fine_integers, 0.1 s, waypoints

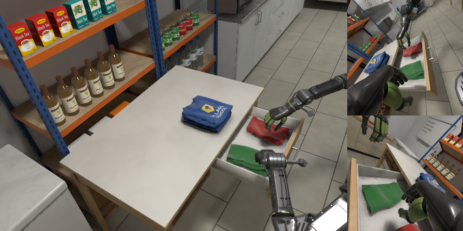R 447 -165 867, 18 18 -97, 69 68 25, 22, tips 15 28 125, 21 65 125, 4 65 125, -12 66 122, -27 68 109. L 371 132 913, 4 -7 -100, -47 88 -9, 40, tips 14 -20 125, 21 -75 125, 4 -74 125, -13 -75 122, -28 -77 110. Base. Camera 206 924 1872, 49 -59 -64, -82 -57 -10
44715,-16523,86684,11595,27905,3589,2216,1475,2816,12453,2060,6546,12536,358,6518,12512,-1221,6590,12179,-2701,6807,10918,37104,13223,91270,-7608,30189,-1269,3997,1441,-1958,12471,2099,-7465,12528,416,-7446,12549,-1262,-7475,12155,-2784,-7663,10953,0,0,0

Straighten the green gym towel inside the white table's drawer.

44411,-15624,86624,11587,27908,3587,2807,1474,2518,12453,2060,6843,12535,358,6815,12512,-1221,6886,12178,-2800,7102,10918,37063,13167,91266,-7531,30183,-1305,4014,1452,-1957,12473,2095,-7420,12566,420,-7458,12542,-1261,-7435,12131,-2772,-7633,10940,35,-11,1
